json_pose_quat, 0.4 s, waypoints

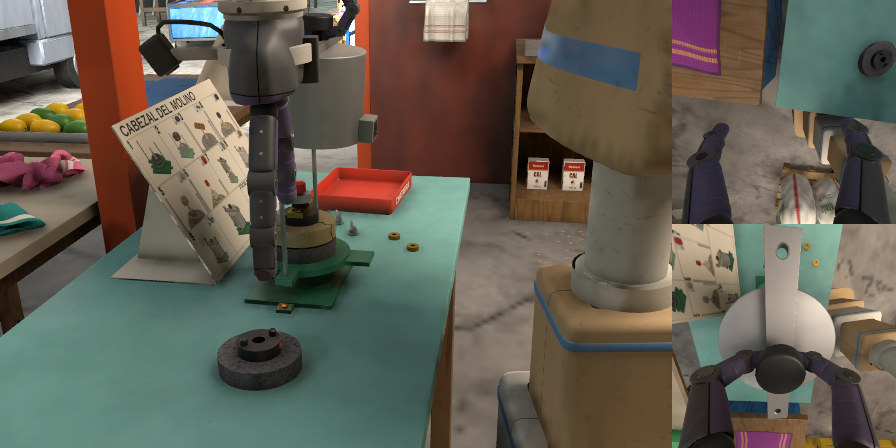R 388 -226 392, 0 0 -100, -98 18 0, 10, tips 0 -18 130, 0 8 132. L 392 339 329, 0 0 -100, 0 -100 0, 126, tips 0 75 146, 0 -74 147. Base. Camera 323 855 522, 4 -93 -36, -100 -4 -3
{"right": {"position": [0.388, -0.226, 0.392], "rotation": [0.000, -0.640, 0.769, -0.001], "gripper": 0.010, "thumb": [0.000, -0.018, 0.130], "index": [0.000, 0.008, 0.132]}, "left": {"position": [0.392, 0.339, 0.329], "rotation": [0.000, 1.000, 0.000, -0.001], "gripper": 0.126, "thumb": [0.000, 0.075, 0.146], "index": [0.000, -0.074, 0.147]}, "base": [0.000, 0.000, 0.000]}

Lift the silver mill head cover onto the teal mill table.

{"right": {"position": [0.320, -0.143, 0.355], "rotation": [-0.006, -0.640, 0.769, 0.010], "gripper": 0.000, "thumb": [0.000, -0.003, 0.120], "index": [0.000, -0.018, 0.111]}, "left": {"position": [0.392, 0.339, 0.328]}}
